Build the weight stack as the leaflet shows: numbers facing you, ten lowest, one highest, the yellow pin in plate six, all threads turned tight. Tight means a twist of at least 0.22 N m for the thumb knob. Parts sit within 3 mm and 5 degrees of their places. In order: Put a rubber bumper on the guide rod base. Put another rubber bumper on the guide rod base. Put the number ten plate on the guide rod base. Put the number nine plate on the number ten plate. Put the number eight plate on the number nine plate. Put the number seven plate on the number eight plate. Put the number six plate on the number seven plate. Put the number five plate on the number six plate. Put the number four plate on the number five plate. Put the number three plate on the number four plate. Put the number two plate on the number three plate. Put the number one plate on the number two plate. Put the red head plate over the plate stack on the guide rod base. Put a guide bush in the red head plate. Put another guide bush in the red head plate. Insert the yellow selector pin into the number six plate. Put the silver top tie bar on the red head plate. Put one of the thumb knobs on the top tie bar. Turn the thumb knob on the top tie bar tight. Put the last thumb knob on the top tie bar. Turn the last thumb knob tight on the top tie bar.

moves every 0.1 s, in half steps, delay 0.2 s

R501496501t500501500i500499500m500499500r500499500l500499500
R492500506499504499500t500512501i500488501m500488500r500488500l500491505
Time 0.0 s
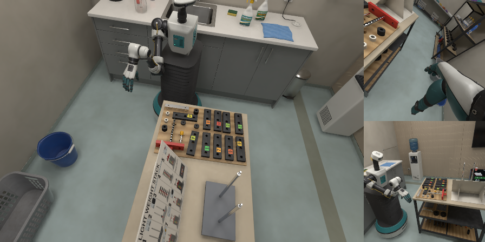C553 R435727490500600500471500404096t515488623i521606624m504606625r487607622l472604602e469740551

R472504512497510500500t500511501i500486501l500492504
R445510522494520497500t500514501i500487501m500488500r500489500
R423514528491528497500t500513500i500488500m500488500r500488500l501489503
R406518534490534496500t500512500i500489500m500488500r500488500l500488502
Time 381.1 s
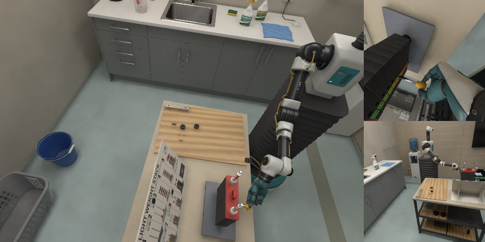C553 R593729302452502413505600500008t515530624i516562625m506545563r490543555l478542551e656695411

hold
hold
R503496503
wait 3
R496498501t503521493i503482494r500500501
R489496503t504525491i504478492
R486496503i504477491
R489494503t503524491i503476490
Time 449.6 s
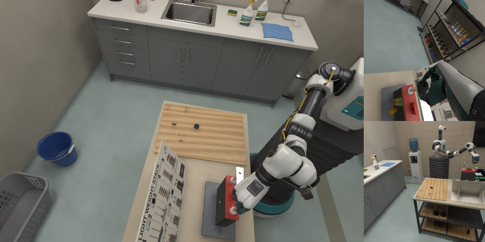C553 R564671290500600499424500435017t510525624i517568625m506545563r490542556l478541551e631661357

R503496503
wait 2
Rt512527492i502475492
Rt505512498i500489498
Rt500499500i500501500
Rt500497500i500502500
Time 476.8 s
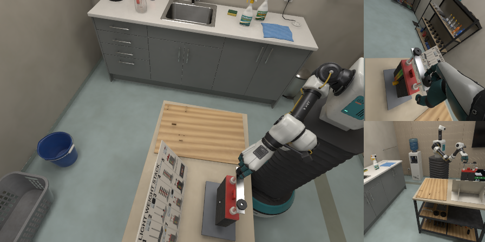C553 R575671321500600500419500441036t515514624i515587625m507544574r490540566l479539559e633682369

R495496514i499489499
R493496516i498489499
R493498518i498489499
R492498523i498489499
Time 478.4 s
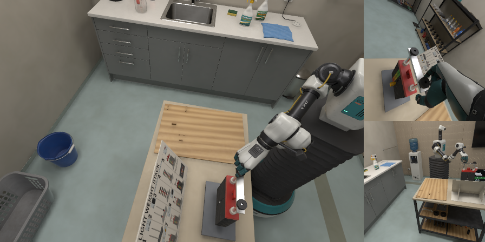C553 R571671321500600499420500441034t515514624i513582625m507544574r490540566l479539559e630681371

hold
Ri500506501
Ri500514502
R500498497i500514502
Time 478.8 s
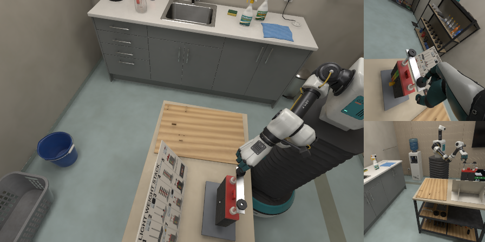C553 R572666323500600500419500441024t515514624i515564623m507544574r490540566l479539559e629679370

hold
hold
R490496493
R476500485
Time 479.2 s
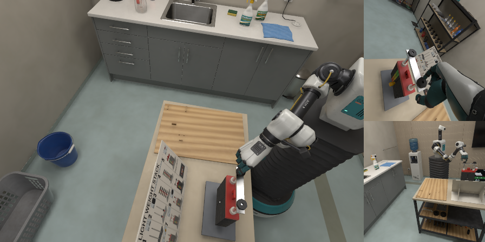C553 R572667322500600500419500442032t515514624i515578626m507544574r490540566l479539559e629679370

R479504488
R491510494t500501500i500499499
R503516500t500506500i500494499m500500499r500500499
R504516501t500501501i500499500m499500500r500500501
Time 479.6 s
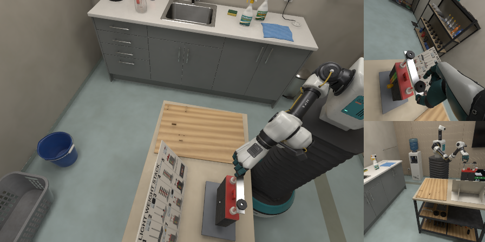C553 R568667320500600500419500441032t515514624i515579626m507544574r490540566l479539559e627677369

R504510501t500505500i500496500m500500499r500500499
Rt500499500i500502500m500500501r500500501
hold
Rt500505500i500495500
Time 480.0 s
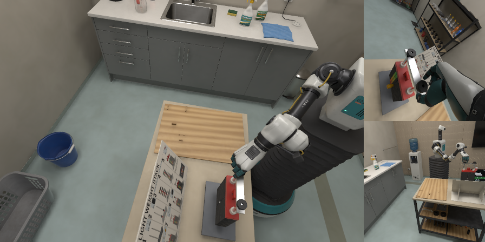C553 R568671320500600500419500442028t515517624i515576625m506544574r490540566l479539559e628679371

Rt500512500i500489500
Ri500489500
Rt500502500i500499500m500500499
R503496500t501513497i502489497m500500497r500500498l500500499
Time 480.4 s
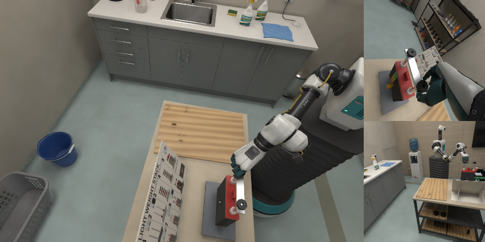C553 R568671320500600500419500442021t515521624i515571625m506544575r490540566l479539559e628679371

Rt502524492i503478492r500500497l500500497
R503496500500502500500t502529490i503473490m500500497
R503496500500512500500i503475490m500500497r500500497
R501494501500524500500t503532489i505472489m500500497r500500497l501501498
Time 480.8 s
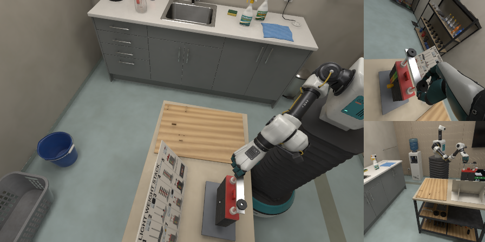C553 R568671320500600500419500442017t516524624i516568625m506544572r490540564l479540557e628679371

R503494503500532500500m500500497l501501498
R503494503501532501500i504472490m500500497r500500497l501501498
R503496500501532501500m500500497l500500498
R503496500500532500500t506531489m500500497r500501497l500500498
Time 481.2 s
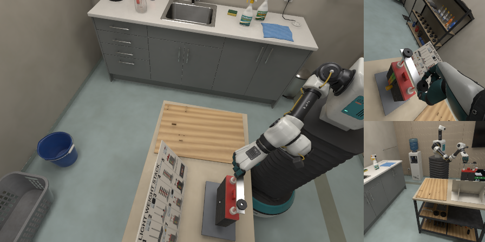C553 R568671320500600500410500456016t513524624i519568625m507544568r490540561l479540555e630679369

R503496500500532500500
R503496500500532500500t510531489i497473489m500501497r500501498l500501498
R503496500501532501500
R503494500501532501500t515532489r499501499
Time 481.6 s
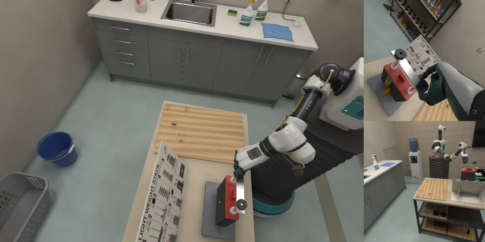C553 R568671320500600500403500477015t509525624i523566625m507544565r490541558l479541553e633677365

R504494501500532500500
R503494503500532500500
R503496503500524500500t517532488r500501499
R504496501500516500500
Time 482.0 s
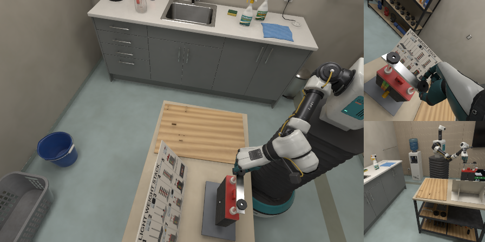C553 R568671320500600500400500499016t509525624i519567625m507545563r490542557l478541551e635675362

R504494501500512500500
R504494501500514500500t518532488
R503496500500500500500
R503496500500494500500t519533487
